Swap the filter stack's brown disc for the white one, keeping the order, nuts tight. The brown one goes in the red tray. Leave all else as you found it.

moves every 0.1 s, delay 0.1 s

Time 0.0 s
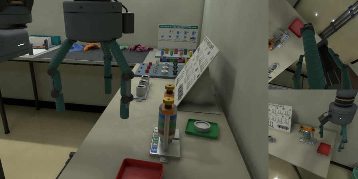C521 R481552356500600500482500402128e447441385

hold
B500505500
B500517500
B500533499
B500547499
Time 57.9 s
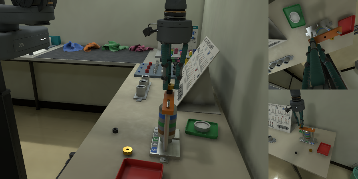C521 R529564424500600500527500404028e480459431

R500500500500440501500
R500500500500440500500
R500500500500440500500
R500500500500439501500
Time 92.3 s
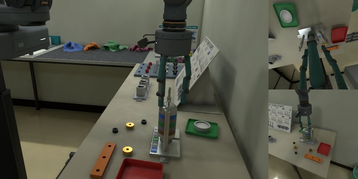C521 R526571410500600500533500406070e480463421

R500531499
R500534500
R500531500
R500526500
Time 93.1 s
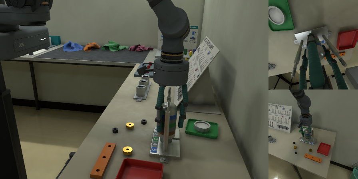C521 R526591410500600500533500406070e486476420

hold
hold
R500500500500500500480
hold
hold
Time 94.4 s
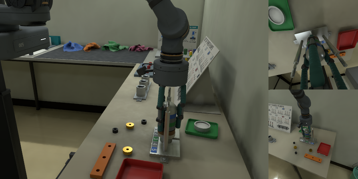C521 R526591410500600500533500406054e486476419

R501493500
R500494500
hold
hold
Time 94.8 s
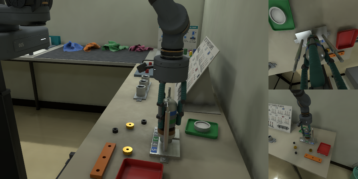C521 R526588410500600500533500406054e485474420

hold
R500499500
R496495500
R490491501
R479491503
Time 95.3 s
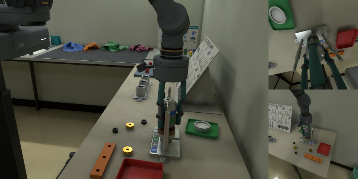C521 R526588410500600500533500406054e485473420

R470494505
R461497507500500501500
R457501507
R459508506
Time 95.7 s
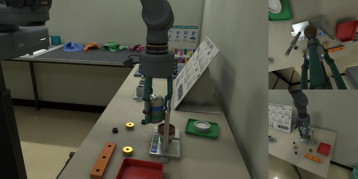C521 R514585412501600500533500406054e480464420

R465516505
R475523504
R485528503
R493528501
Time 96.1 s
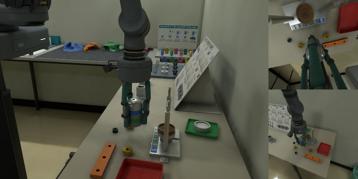C521 R499592414500600500534500406054e479463419

R497524500
R499518500
R500514500
R500509500
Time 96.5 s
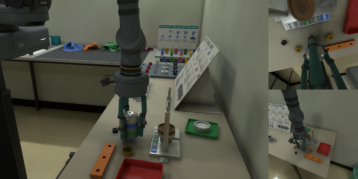C521 R497603414500600500534500406054e484472418

R500505500
hold
hold
R500501500500500500512
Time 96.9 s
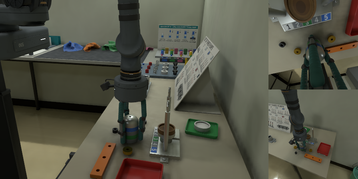C521 R497605414500600500534500406054e485475417

hold
hold
hold
R500498500
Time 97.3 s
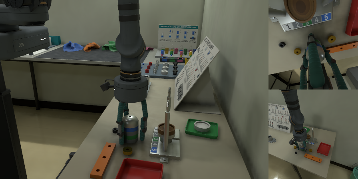C521 R497606414500600500534500406067e485475417

R500493500
R500486500
R500473500
R500462500
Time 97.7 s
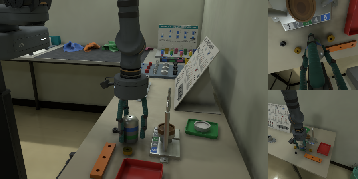C521 R497603414500600500534500406067e484472418

R501455500
R502455500
R510464499
R521475497
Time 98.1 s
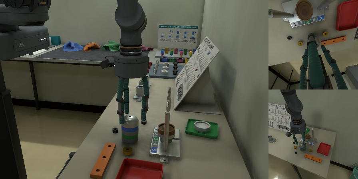C521 R498585414500600500533500406067e475457420

R535490495
R545503493
R548517493
R545526493
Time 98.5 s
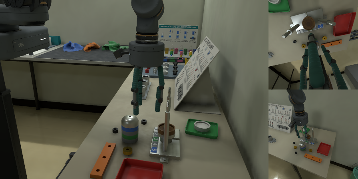C521 R511579412499600500534500406067e477459421

R533526495
R520519497
R509509498
R503503499
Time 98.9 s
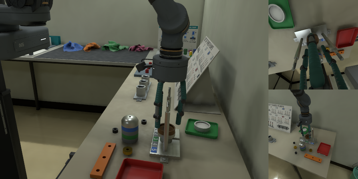C521 R525589410499600500533501406067e485474420

hold
hold
R500506500
R500513500
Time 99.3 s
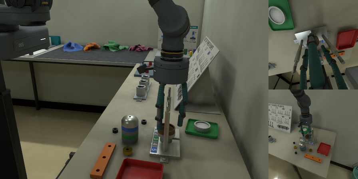C521 R526589410500600500534500406067e486475420

R500514500
R501511500
R500506500
R500502500
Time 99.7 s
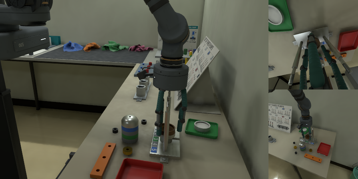C521 R526594410500600500534500406067e487479419

hold
R500500500500500500484
R500500500
hold
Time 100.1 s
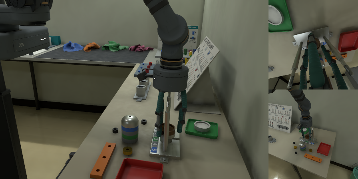C521 R526595410500600500533500406065e487479419

hold
hold
hold
R500500500500500500494
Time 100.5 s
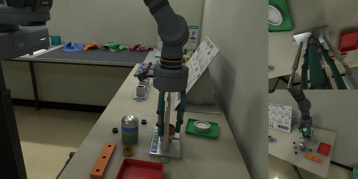C521 R526595410500600500534500406055e487479419

hold
hold
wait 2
R500495500
R499489500
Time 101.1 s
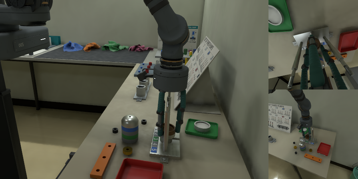C521 R526595410500600500534500406054e487479419

R495480499500499500500
R489473497500498500500
R478473493500495500500
R469477490500493501500
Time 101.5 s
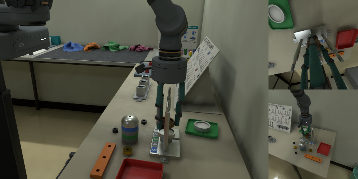C521 R525589410500600500534500406054e484472419

R462486486501491501500
R460493482501490501500
R464498478500489501500
R471500474500489501500
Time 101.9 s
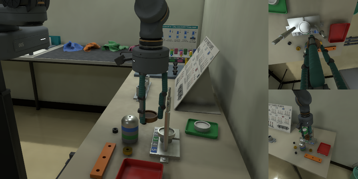C521 R509581404501600500547500411054e475460414

R480502469500489501500
R489505463500490501500
R499512458500490500500
R506520456500490500500
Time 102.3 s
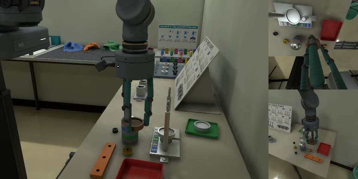C521 R500581391500600500560500420054e470459404

R510527459500490500500
R511530464499492499500
R509524474499494499500
R506514485499497499500
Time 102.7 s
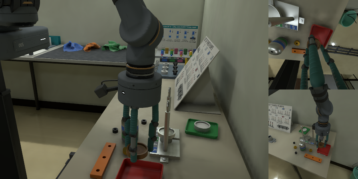C521 R503592373499600501571501430054e472473391

R503506493
hold
hold
hold
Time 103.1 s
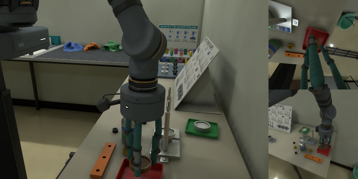C521 R505596369500600500573500432054e472478389

R501504500500499500500
R500509501
R500513501
R500515500
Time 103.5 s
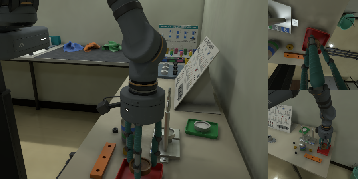C521 R505598369500600500573500432054e473480388

R500514500
R500511500
R500507500
R500504500
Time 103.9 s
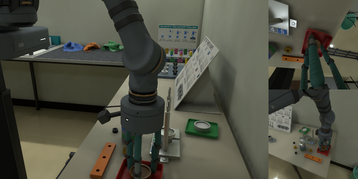C521 R505604369500600500573500432054e474484388

hold
hold
R500501500500500500510
R500501500500500500508
hold
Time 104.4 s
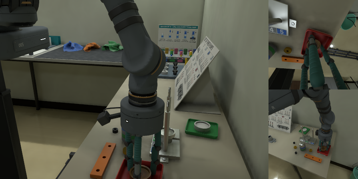C521 R505604369500600500573500432055e474485388

hold
R500499500
R500496500
R500491500
